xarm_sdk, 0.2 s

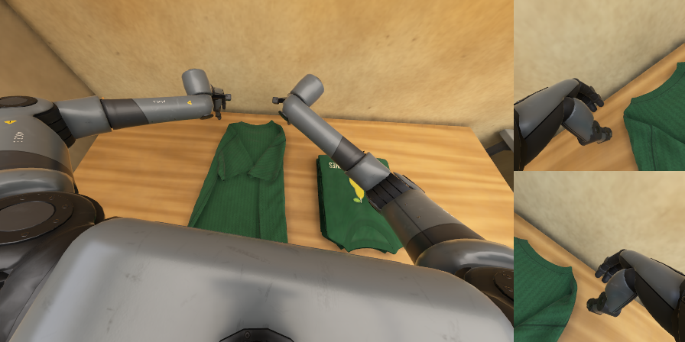R 666 -41 120, -1 1 -100, 100 8 -1, 44, tips 17 16 123, 26 77 124, 6 77 124, -15 77 121. L 649 252 119, -1 1 -100, -100 -8 1, 44, tips 17 -16 124, 26 -77 125, 6 -77 124, -15 -77 121. Base. Head 9 62. Camera 114 10 642, 46 7 -88, 16 -99 0
right.set_servo_cartesian([665.6, -40.7, 119.7, -179.5, -0.4, 94.4])
right.set_gripper_position(390)
right.move_thumb(17.1, 16.4, 123.4)
right.move_index(26.3, 77.2, 124.2)
right.move_middle(5.6, 76.7, 124.1)
right.move_ring(-15.3, 77.0, 120.7)
left.set_servo_cartesian([649.0, 251.6, 118.5, 179.6, 0.4, -85.1])
left.set_gripper_position(391)
left.move_thumb(17.1, -16.4, 123.7)
left.move_index(26.3, -77.2, 124.8)
left.move_middle(5.6, -77.1, 124.5)
left.move_ring(-15.3, -76.9, 120.5)
base.move(0.0, 0.0, 0.0)
head.move(8.9, 62.0)

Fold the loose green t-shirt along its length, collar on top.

right.set_servo_cartesian([653.8, -53.6, 133.5, -179.9, -0.5, 94.5])
right.move_thumb(16.8, 15.9, 123.3)
right.move_index(25.8, 77.1, 124.2)
right.move_middle(5.6, 77.3, 123.9)
right.move_ring(-15.2, 77.2, 120.5)
left.set_servo_cartesian([637.2, 264.0, 133.3, 179.8, 0.5, -85.1])
left.set_gripper_position(394)
left.move_thumb(17.1, -15.7, 123.2)
left.move_index(26.6, -77.9, 125.1)
left.move_middle(5.6, -77.7, 124.5)
left.move_ring(-15.2, -77.0, 120.5)
